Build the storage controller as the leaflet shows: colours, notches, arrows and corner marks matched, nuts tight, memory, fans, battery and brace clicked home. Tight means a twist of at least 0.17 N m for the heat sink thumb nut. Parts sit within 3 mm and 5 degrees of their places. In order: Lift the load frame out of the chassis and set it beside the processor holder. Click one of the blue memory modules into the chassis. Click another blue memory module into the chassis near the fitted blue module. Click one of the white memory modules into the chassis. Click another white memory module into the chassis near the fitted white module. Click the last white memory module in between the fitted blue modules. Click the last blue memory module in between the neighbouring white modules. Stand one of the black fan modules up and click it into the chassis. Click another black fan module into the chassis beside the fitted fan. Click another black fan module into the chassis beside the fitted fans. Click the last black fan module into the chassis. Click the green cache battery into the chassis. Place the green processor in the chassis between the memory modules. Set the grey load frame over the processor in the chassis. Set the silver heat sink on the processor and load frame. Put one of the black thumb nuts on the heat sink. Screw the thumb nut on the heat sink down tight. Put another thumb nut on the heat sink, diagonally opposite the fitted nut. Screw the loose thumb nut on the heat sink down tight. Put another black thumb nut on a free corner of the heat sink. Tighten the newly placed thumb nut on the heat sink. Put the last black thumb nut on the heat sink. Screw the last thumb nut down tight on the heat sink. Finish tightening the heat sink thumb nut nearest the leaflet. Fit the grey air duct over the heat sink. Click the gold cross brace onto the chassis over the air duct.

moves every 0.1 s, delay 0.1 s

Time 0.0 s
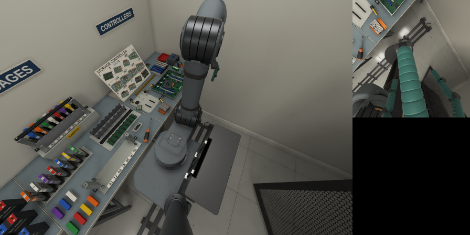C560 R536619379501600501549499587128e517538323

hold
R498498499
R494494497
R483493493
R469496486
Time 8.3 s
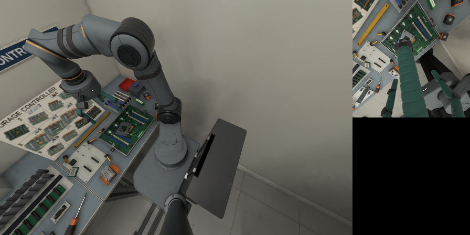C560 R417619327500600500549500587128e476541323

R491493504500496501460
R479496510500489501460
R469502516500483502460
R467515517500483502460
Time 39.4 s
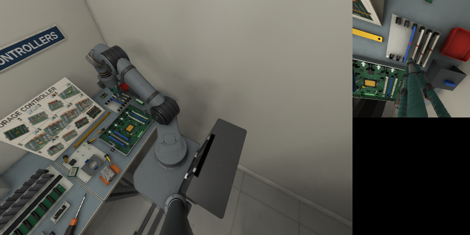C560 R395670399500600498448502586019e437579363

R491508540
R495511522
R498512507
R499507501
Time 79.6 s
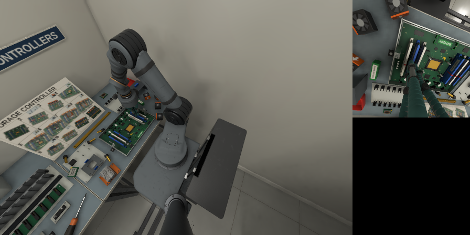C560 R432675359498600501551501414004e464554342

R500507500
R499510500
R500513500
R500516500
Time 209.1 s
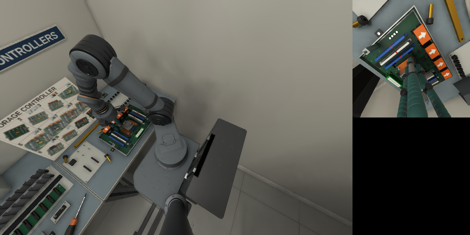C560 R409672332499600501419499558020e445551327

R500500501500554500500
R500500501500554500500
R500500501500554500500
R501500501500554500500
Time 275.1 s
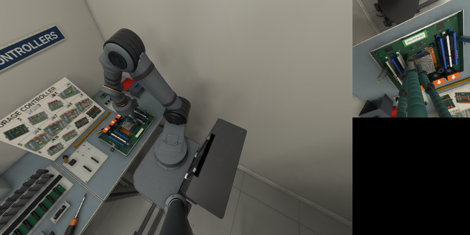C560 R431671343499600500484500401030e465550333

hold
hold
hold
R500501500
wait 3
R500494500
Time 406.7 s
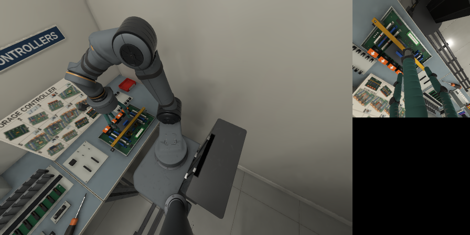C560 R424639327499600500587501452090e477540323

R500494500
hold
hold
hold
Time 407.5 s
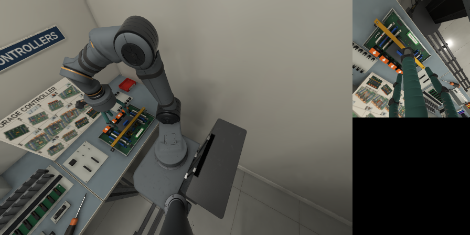C560 R424637327500600500587500452090e478540323

hold
hold
hold
hold
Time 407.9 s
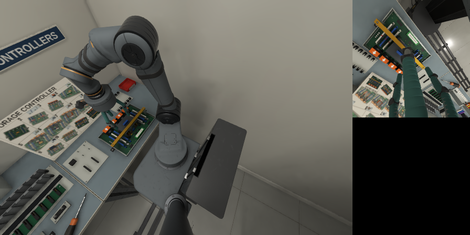C560 R424637327500600500587500452090e478540323

done
